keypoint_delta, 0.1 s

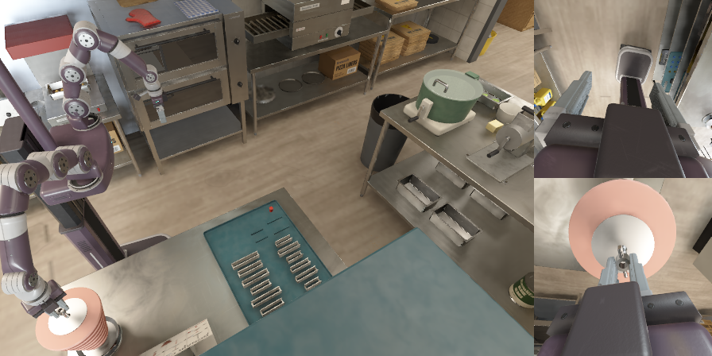R -670 1046 367, -1 100 1, -64 0 -76, 21. L -528 976 1301, 0 100 0, 34 0 -94, 94. Base. Camera 1398, 0 75 67, 100 0 0

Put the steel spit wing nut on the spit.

R501516500487500483514500515 L500500500 B500500500
